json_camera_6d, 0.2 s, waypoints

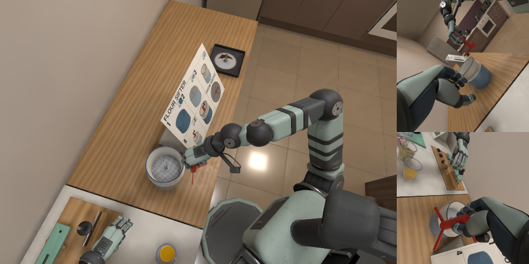R -14 111 725, -8 42 90, -97 17 -17, 15, tips 13 25 104, 18 53 105, 3 54 105, -11 48 103. L -228 311 676, 11 10 99, -45 89 -4, 30, tips 13 -18 104, 17 -61 105, 4 -60 105, -10 -61 102. Base. Camera 957, 5 -42 -91
{"right": {"position": [-0.014, 0.111, 0.725], "rotation": [0.219, 0.894, -0.392, -0.972, 0.165, -0.167], "gripper": 0.015, "thumb": [0.013, 0.025, 0.104], "index": [0.018, 0.053, 0.105], "middle": [0.003, 0.054, 0.105], "ring": [-0.011, 0.048, 0.103]}, "left": {"position": [-0.228, 0.311, 0.676], "rotation": [0.887, 0.438, -0.147, -0.448, 0.893, -0.037], "gripper": 0.030, "thumb": [0.013, -0.018, 0.104], "index": [0.017, -0.061, 0.105], "middle": [0.004, -0.060, 0.105], "ring": [-0.010, -0.061, 0.102]}, "base": [0.000, 0.000, 0.000]}

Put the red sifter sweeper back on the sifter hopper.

{"right": {"position": [-0.061, 0.095, 0.722], "rotation": [0.212, 0.894, -0.396, -0.974, 0.160, -0.160], "gripper": 0.001, "thumb": [0.014, 0.045, 0.097], "index": [0.017, 0.041, 0.101], "middle": [0.004, 0.046, 0.102], "ring": [-0.011, 0.048, 0.103]}, "left": {"position": [-0.229, 0.311, 0.676], "rotation": [0.885, 0.443, -0.145, -0.453, 0.891, -0.039], "gripper": 0.030, "thumb": [0.013, -0.018, 0.104], "index": [0.017, -0.061, 0.105], "middle": [0.004, -0.061, 0.105], "ring": [-0.010, -0.060, 0.103]}, "base": [0.000, 0.001, -0.001]}
